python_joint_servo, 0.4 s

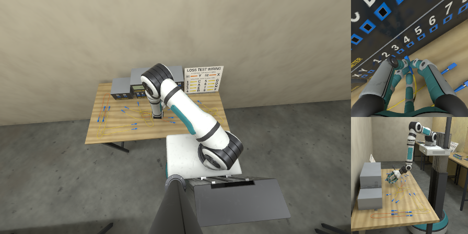R joints -42 66 108 -134 52 -8, 583 274 65, 83 -3 -55, -55 -3 -83, 28, tips 0 -12 145, 10 1 146, 17 22 141, -16 22 142, -7 1 145. Torso joints 867. Base. Camera 2 185 950, 41 -3 -91, -8 -100 0
arm.servo_j([-0.727, 1.147, 1.891, -2.334, 0.916, -0.135])
arm.gripper.move(0.028)
arm.move_thumb(0.000, -0.012, 0.145)
arm.move_index(0.010, 0.001, 0.146)
arm.move_middle(0.017, 0.022, 0.141)
arm.move_ring(-0.016, 0.022, 0.142)
arm.move_little(-0.007, 0.001, 0.145)
torso.move(0.867)
base.move(0.000, 0.000, 0.000)

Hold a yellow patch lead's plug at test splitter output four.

arm.servo_j([-0.653, 1.191, 1.917, -2.525, 0.978, 0.063])
arm.gripper.move(0.025)
arm.move_thumb(0.000, -0.007, 0.143)
arm.move_index(-0.002, -0.001, 0.140)
arm.move_little(0.004, -0.001, 0.139)
